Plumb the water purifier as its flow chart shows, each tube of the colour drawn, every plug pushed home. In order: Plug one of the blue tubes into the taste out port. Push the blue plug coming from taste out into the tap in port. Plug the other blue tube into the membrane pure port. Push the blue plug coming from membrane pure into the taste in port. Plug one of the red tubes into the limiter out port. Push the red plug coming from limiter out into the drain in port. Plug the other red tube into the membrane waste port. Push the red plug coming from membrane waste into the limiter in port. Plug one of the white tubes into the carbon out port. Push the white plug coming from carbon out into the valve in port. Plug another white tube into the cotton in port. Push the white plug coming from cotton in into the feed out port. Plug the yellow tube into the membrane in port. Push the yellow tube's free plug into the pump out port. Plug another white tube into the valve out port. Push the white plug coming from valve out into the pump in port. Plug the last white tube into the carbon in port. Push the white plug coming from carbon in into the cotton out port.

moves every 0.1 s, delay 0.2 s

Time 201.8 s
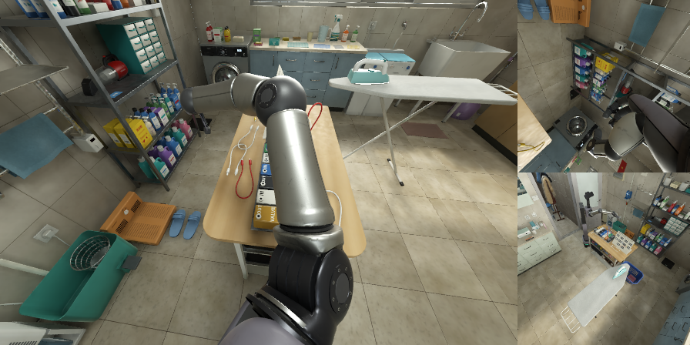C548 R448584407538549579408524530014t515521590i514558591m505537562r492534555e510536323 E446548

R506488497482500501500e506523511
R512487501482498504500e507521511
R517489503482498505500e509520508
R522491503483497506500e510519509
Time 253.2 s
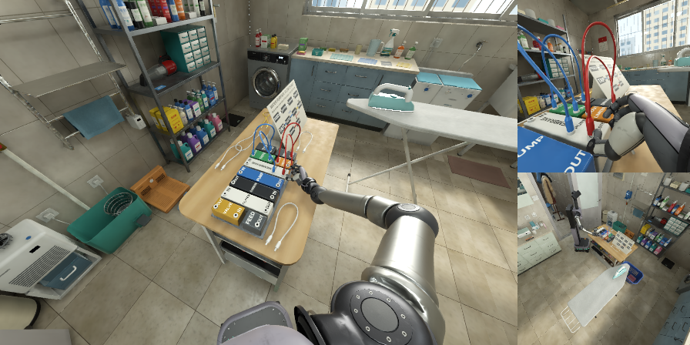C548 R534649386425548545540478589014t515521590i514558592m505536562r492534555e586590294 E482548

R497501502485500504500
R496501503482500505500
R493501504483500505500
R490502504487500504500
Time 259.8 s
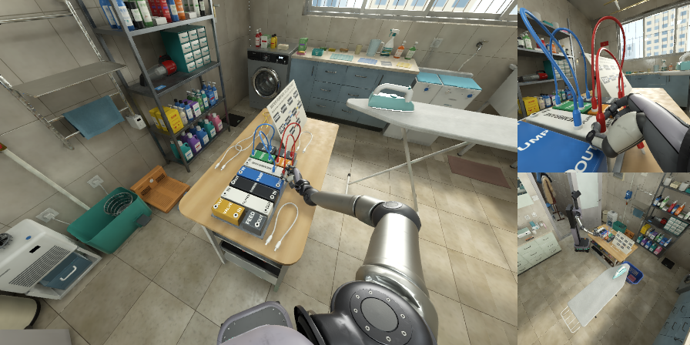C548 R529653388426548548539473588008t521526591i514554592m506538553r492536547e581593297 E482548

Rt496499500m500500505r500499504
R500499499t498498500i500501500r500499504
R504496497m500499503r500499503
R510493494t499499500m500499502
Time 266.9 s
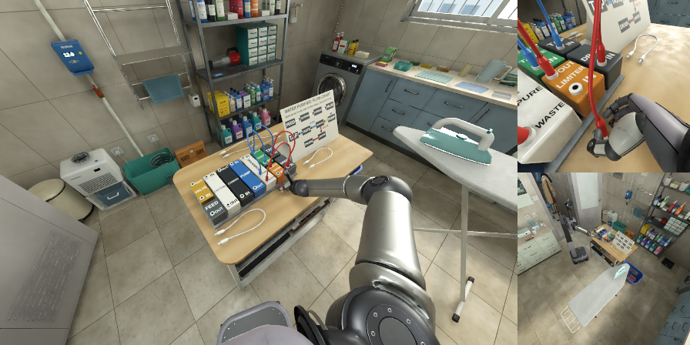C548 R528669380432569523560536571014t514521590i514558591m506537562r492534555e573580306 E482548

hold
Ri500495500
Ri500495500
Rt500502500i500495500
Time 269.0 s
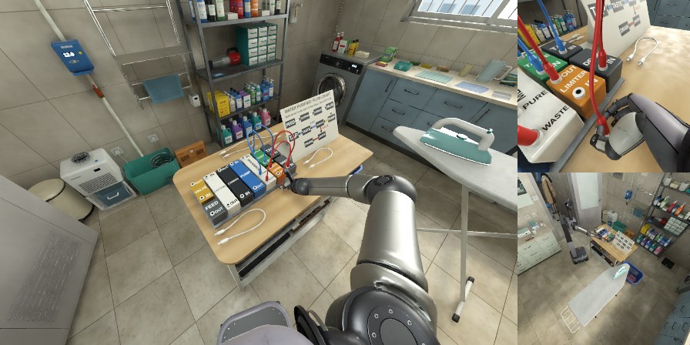C548 R528665380431569523560535572002t514528589i516548591m506538554r492535548e574579306 E482548

R496443511516490503500
R495446512517488504500
R495458512516486505500
R495472511515484506500
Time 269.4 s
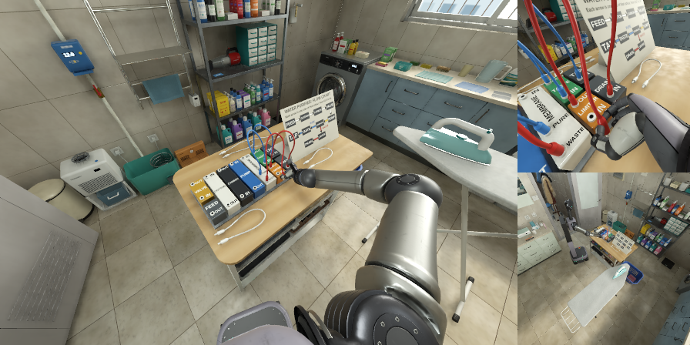C548 R527648383427563526552526582002t514528589i516548591m506538553r492536547e580574302 E482548

R495489509513482506500
R495500508512481506500
R496506507511481506500
R496508507510481507500
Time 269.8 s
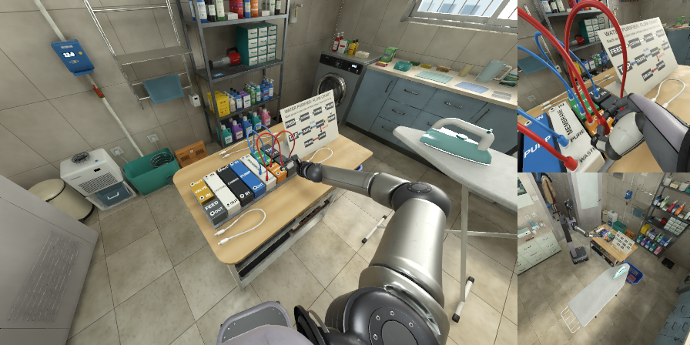C548 R524639387419554521533513593002t514528589i516548591m506538553r492536547e584576298 E482548

R496509507509483507500
R495510507508485507500
R495509505506489505500t503516492
R495508504503493503500
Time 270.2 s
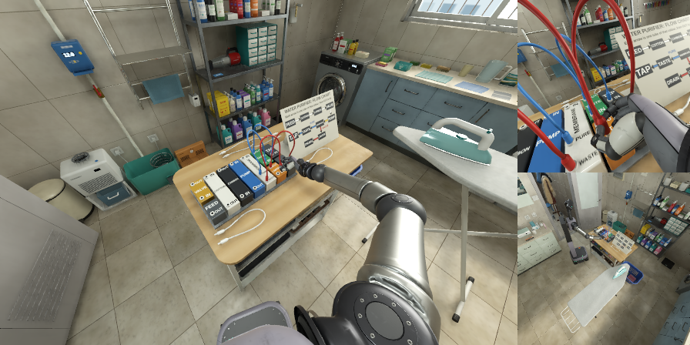C548 R523642389411546508511504599002t514528589i516548591m506538553r492536547e581588299 E482548

hold
hold
hold
hold
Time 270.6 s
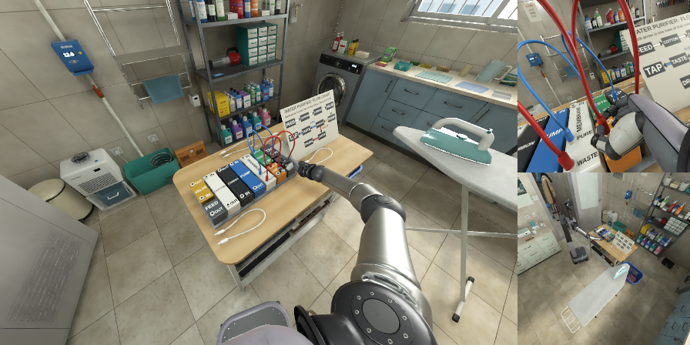C548 R522644391409542502503501600002t514528590i516548591m506538553r492536547e575594302 E482548

R498504499500500502500
R498510498500500504500
R498514498500500505500
R499513498500500504500
R499509499
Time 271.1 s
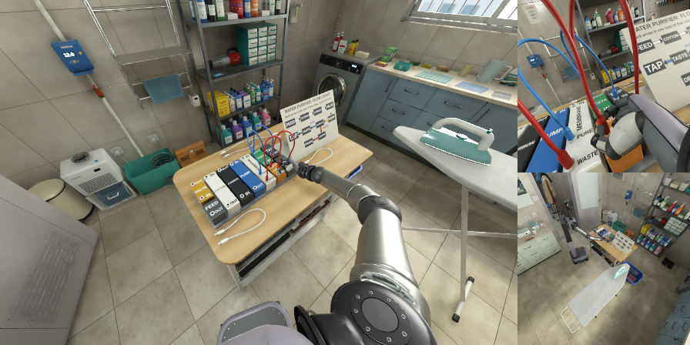C548 R521646391408540502503501600002t514528590i516548591m506538553r492536547e574595302 E482548

R499506499
R499503499
hold
hold
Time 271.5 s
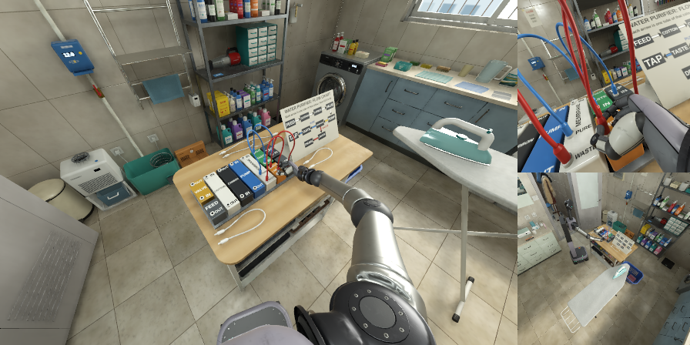C548 R521649391407537502503501600002t514528590i516548591m506538553r492536547e571599302 E482548

hold
hold
hold
R500501499499500494500t503513494i503486491
R501501499499500489500t503511495i502487492
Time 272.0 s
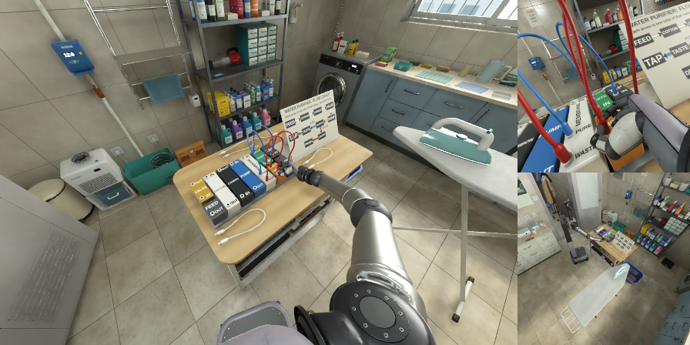C548 R521650391407537502503501600002t514528589i516548591m506538553r492536547e571599302 E482548

R501500499500500489500t502510496i502488493
Rt502509497i502489494
hold
Rt501509497i501490495
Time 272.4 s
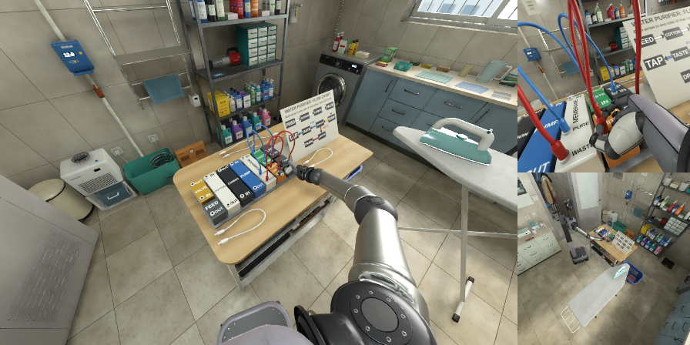C548 R522650390411546502503501600003t516528590i517548591m506538553r492536547e573596303 E482548

Ri502491495
Rt501508497
hold
hold
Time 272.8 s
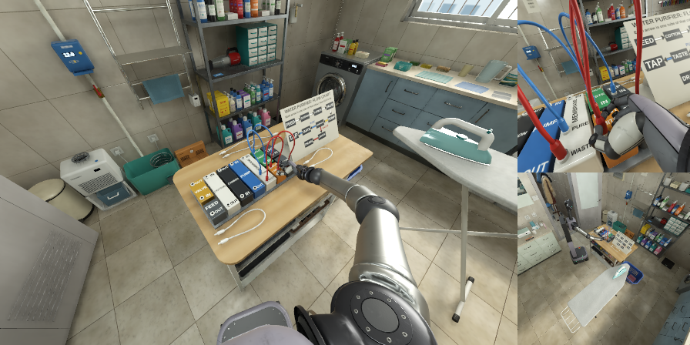C548 R522650390412547502503501600003t516527591i517548592m506538553r492536547e573595302 E482548

R499502499501500500500
R500504499503500500500t501512494i501489493
R500505498504500500500t502513493i502488492
R501505499504500500500
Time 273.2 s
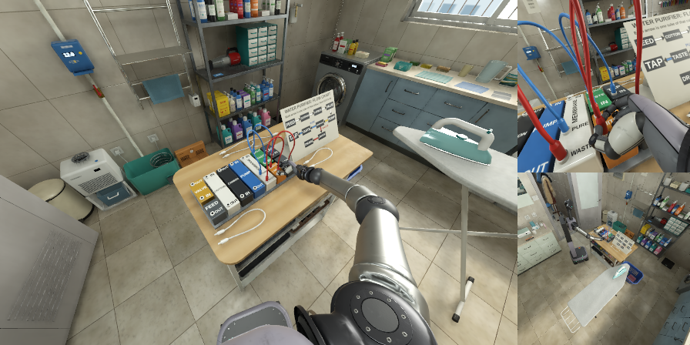C548 R522650391412547503503500600003t516527591i516548592m506538553r492536547e573596302 E482548

R500505499504500500500i500488493
R499505499
R498503498
Rt500512495
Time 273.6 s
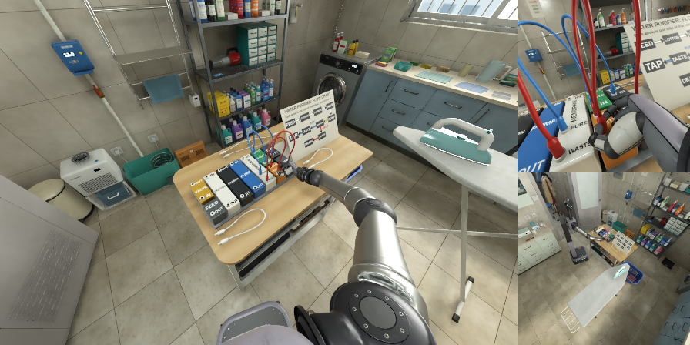C548 R522651391412546505503495600003t517528590i515548591m506538553r492536547e573598302 E482548

hold
hold
R499500499
R499499500t499509496i502490494
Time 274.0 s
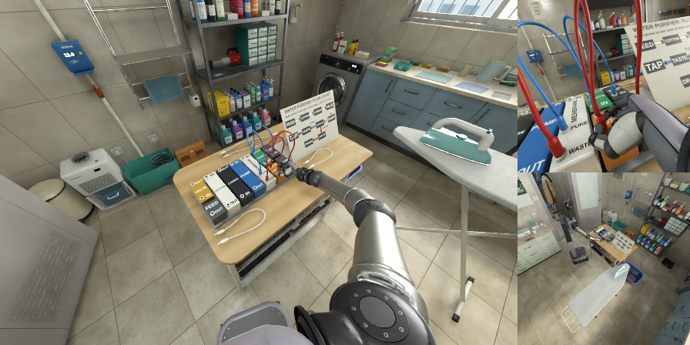C548 R522651391412546505503494600003t517528590i515549591m506538553r492536547e572598302 E482548

R499498500t500503499i501496498
Rt500499500i500501500
Rt501498500i500502500
Rt500497500i499503500
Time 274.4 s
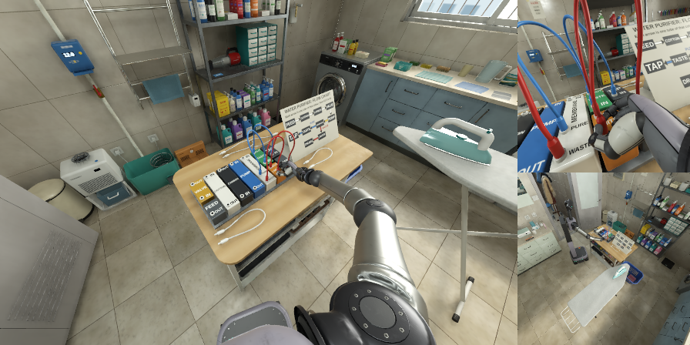C548 R522651391412547505503495600004t517527590i515549591m506538553r492536547e572598302 E482548

Rt500496500i499504500
Rt498496500i499506500m500499504r500499503
Rt498499500m500500505r500499504
R500499499t498498500i500504500m500500505r500499505
R505497499i500502500m500500505r500499504
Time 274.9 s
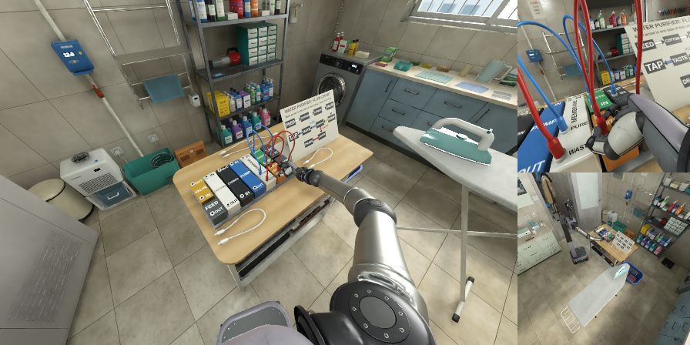C548 R522651391412546505503495600011t517522590i515554592m506537553r492536548e573598302 E482548

R510494499t499499500m500500504r500499504
R515491499m500500503
R514491498
R510493498
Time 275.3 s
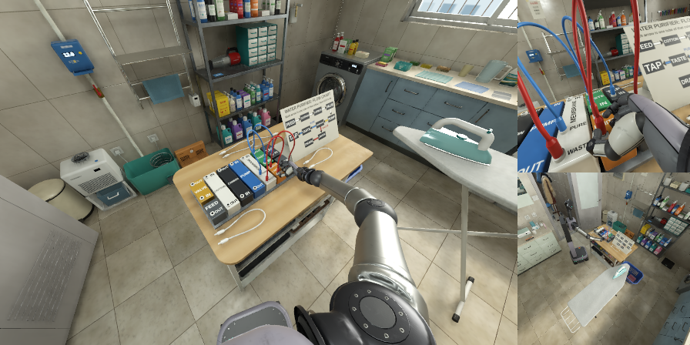C548 R523651391412546505503495600014t515521590i514558592m506537560r492534554e573597301 E482548

Rm500500501
hold
hold
R498501500497500497500
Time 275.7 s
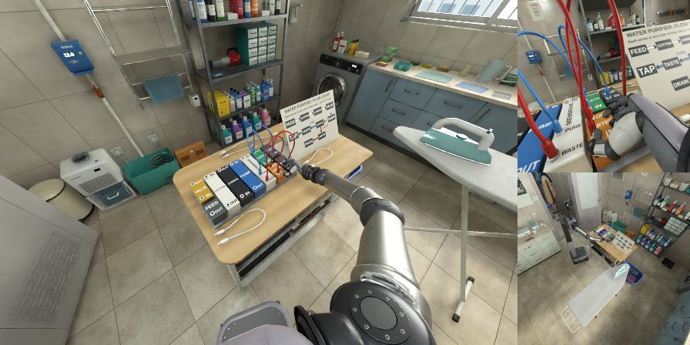C548 R527648391412546505503495600014t514521590i514558592m506537562r492534555e575596301 E482548

R495502500495500495500
R491503501493500493500
R488503501494500494500
R487502501496501495500
